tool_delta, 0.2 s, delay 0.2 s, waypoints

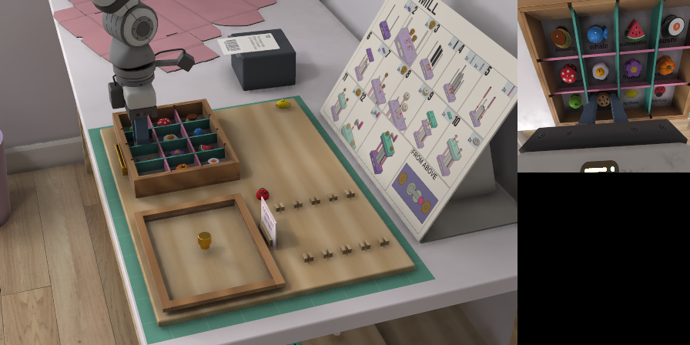R -213 761 1237, -1 100 0, 30 0 -95, 25. Base. Camera 795, -1 56 83, 100 1 0

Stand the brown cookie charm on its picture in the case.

R500500496500500500503 B500500500
